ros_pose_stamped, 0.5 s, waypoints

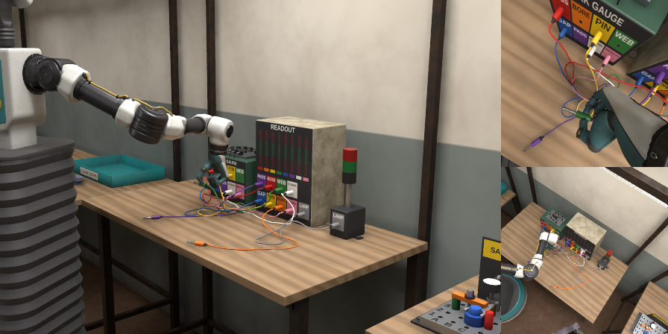R 325 -510 951, -45 47 -76, 72 -30 -62, 1, tips 18 35 106, 19 57 107, 7 45 63, -10 43 56, -22 42 51. Base. Camera -1398 -1387 1435, 91 37 -21, 37 -93 0
pose: {position: {x: 0.3248, y: -0.5098, z: 0.9513}, orientation: {x: -0.803, y: -0.484, z: 0.076, w: 0.340}}
gripper: {position: 0.0010}
thumb: {thumb_x: 0.0182, thumb_y: 0.0351, thumb_z: 0.1060}
index: {index_x: 0.0188, index_y: 0.0575, index_z: 0.1075}
middle: {middle_x: 0.0065, middle_y: 0.0448, middle_z: 0.0628}
ring: {ring_x: -0.0100, ring_y: 0.0430, ring_z: 0.0559}
little: {little_x: -0.0220, little_y: 0.0422, little_z: 0.0509}
base: {forward: 0.0000, left: 0.0000, turn_left: 0.000}

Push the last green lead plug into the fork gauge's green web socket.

pose: {position: {x: 0.3473, y: -0.5170, z: 0.9514}, orientation: {x: -0.934, y: -0.255, z: 0.053, w: 0.246}}
gripper: {position: 0.0000}
thumb: {thumb_x: 0.0191, thumb_y: 0.0438, thumb_z: 0.1018}
index: {index_x: 0.0202, index_y: 0.0495, index_z: 0.1034}
middle: {middle_x: 0.0065, middle_y: 0.0453, middle_z: 0.0622}
ring: {ring_x: -0.0103, ring_y: 0.0425, ring_z: 0.0558}
little: {little_x: -0.0216, little_y: 0.0422, little_z: 0.0510}
